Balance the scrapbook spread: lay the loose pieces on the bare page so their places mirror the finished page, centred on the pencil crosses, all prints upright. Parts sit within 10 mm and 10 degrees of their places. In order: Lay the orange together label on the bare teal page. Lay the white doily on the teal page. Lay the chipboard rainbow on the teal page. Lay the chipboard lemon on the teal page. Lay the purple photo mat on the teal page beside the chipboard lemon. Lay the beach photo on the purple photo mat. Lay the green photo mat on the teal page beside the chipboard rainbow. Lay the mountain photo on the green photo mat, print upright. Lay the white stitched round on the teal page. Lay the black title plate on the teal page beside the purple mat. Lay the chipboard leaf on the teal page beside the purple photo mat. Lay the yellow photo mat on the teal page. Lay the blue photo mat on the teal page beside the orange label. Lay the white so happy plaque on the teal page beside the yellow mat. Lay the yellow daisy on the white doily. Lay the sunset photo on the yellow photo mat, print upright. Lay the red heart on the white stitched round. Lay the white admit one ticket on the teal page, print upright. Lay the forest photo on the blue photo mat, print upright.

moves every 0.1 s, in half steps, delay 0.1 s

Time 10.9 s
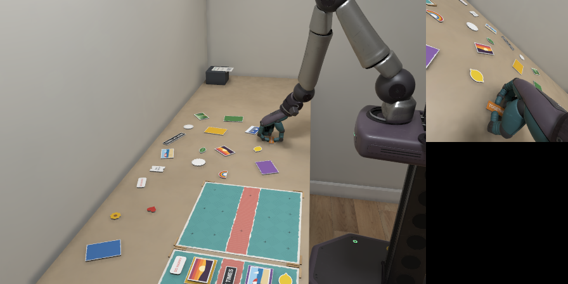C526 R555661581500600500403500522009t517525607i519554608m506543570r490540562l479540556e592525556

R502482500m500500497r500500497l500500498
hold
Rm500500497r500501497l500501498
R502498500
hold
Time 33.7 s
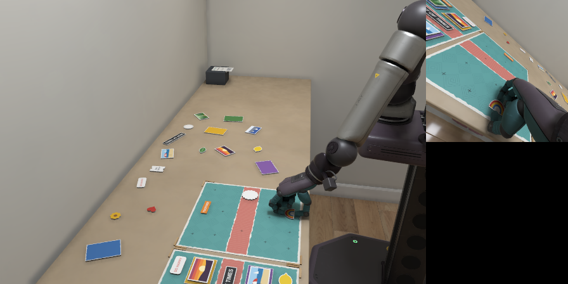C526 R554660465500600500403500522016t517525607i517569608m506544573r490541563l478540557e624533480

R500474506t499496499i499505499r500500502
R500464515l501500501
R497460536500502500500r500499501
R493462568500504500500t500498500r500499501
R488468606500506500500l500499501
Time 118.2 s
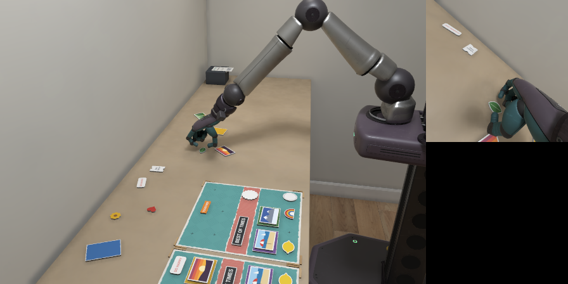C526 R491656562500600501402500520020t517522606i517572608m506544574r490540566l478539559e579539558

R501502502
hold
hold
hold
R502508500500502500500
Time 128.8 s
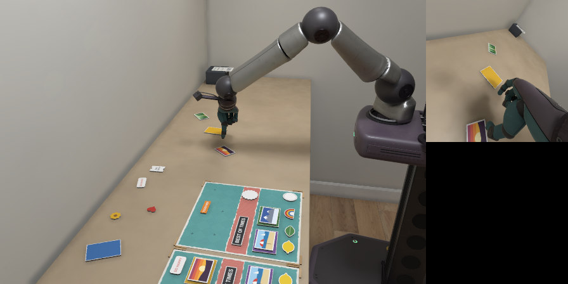C526 R509648581499600496508504600043t515507619i515587620m506544574r490540566l479539559e576543525

R468516618500536500500
R476518593500528500500
R485520560500518500500
R491518535
R498512516500504502500
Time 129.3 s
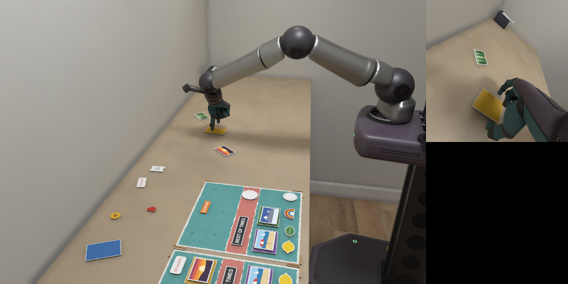C526 R502652604499600496532504595043t515507619i515587620m506544574r490540566l479540559e566558541

R500506506
hold
hold
hold
R502508500
R504518501
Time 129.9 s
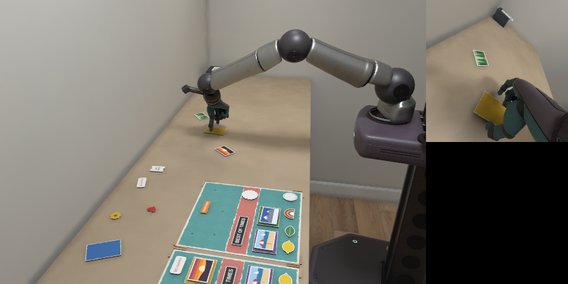C526 R501653606498600496534504594043t515507619i515587620m506544574r490540566l479540559e565560543

R502524500
R502520500t501502497i500496495
R502518500t501503498i500498500
R504516501t500506499i500495500m500500498r500500498l500500499
R502514500t500503495i500497494m499500500r500500501l500499500
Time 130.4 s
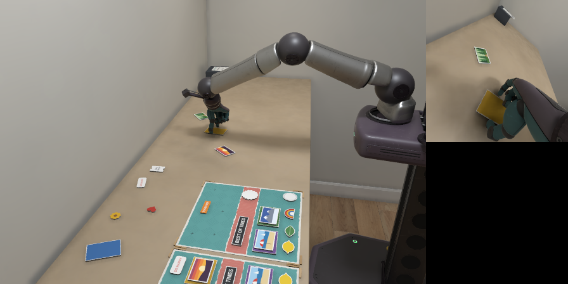C526 R501658606498600496534504594040t516509617i515584618m506544574r490540566l479539559e564562543

R502512499t500502498i500499499m499500500r500499500
R502512499t500503500i500496500m500500499r500500499l500500499
R502506500t500507499i501493499m501500497r500500497l501500497
Ri501493498r500500497
R502510499t500502498i501497498m500500497r500500497l501501497
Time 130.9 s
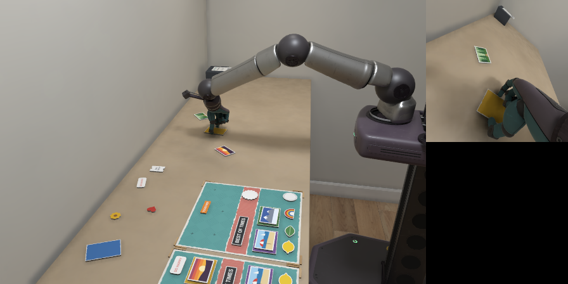C526 R501659606498600497534504594032t515514615i515579615m506544572r490540564l479539557e564563543

Rm500500497r500500497
R502504499m500500497
Rt500503499i500498500m500500497r500501498l500501499
R502500499
R502498499
R502494499t500503499i500498499
R502486499i500497499
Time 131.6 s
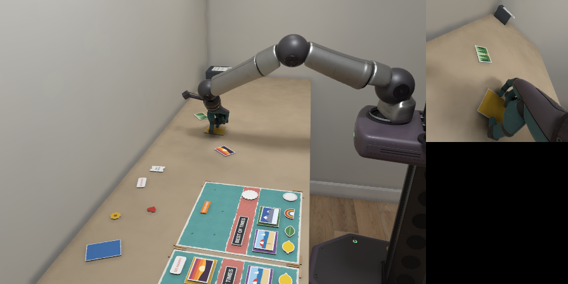C526 R501659606498600496534504594032t515515613i515579613m506544567r490541560l479541554e564563543

R502478500
R504480501t500503499
Ri501496499r499501499l500500499
Rt500504499m500501499r500501498
Rt500505499i501494498m500501498l500500498
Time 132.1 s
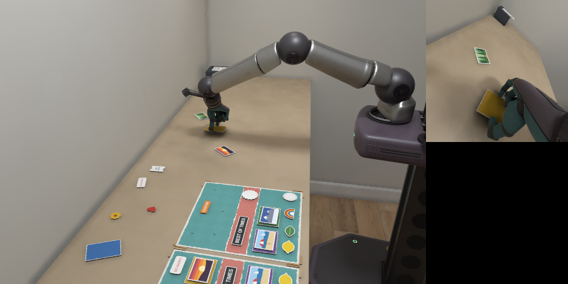C526 R502656606498600496534504594032t515515612i515579613m506544567r490541560l479541554e564561543

Rm500500497r500501498l500501498
Rm500500497r500501498
R501494496500498500500t501506498
R501484490500496498500m500501499r499501498l500500499
R501478465500488498500
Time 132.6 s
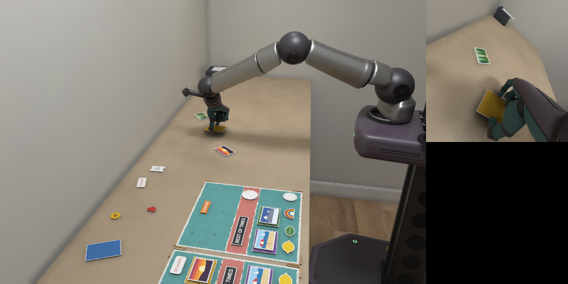C526 R502656605498600496533504594032t515514612i515578612m506544563r490542557l478542552e564561542

R503474433500480500500
R502476393500468500500e528444437
R502478360500458500500
R501482341500452500500
R501484333500450500500
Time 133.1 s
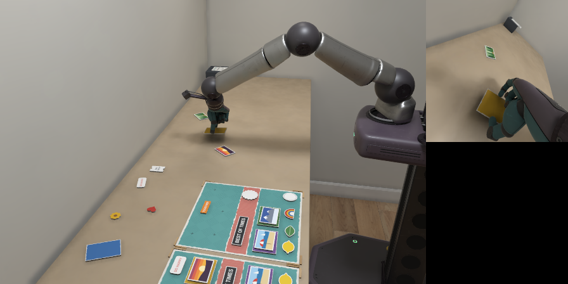C526 R501652587499600496515504599033t516514612i515579612m506545563r489543556l478542551e569553533

R502488329498448500500
R502488329498448500500
R502490329498448500500
R502492329500448500500
R502496329500448500500
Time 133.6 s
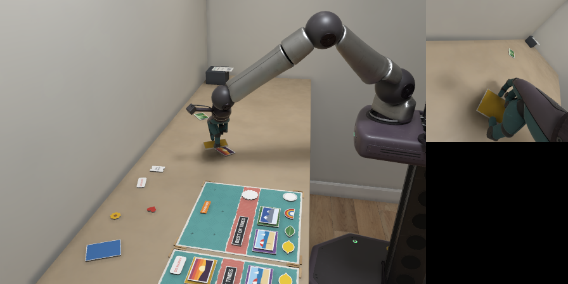C526 R501649553501600496479504598033t516514612i515579612m506545563r489543556l478542551e578543516

R502498329500448500500
R502500329500448500500
R502500329498450500500
R500502327498448501500
R500502329498448501500
